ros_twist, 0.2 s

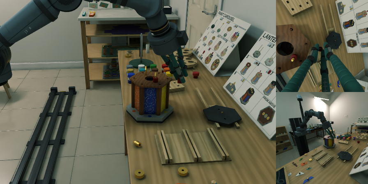R 811 126 986, 44 21 -87, 78 39 49, 20. Base. Camera 569 -766 1360, 9 90 -43, 100 -10 0

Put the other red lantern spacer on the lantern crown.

twist: {linear: {x: -0.144, y: 0.098, z: 0.168}, angular: {x: 0.01, y: 0.03, z: 0.35}}
gripper: {position: 0.017}
cmd_vel: {linear: {x: 0.000, y: 0.000}, angular: {z: 0.00}}
